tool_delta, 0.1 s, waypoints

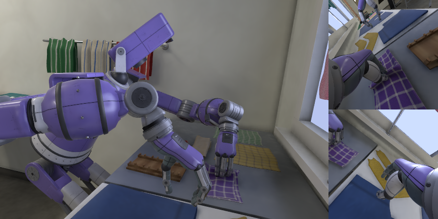R 58 273 421, 0 100 0, 96 0 -28, 45, tips 15 17 124, 21 77 125, 4 77 125, -13 78 121. L 208 349 657, 0 100 0, 28 0 96, 0, tips 15 -36 125, 21 -51 126, 5 -51 126, -13 -47 121. Base. Camera 1157, 1 21 98, 100 -6 0

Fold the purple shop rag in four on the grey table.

R501499500500500500501t500500500i500500500m500500500r500500500 L500500480t504467485i498518491m500510495r500500500 B500500500
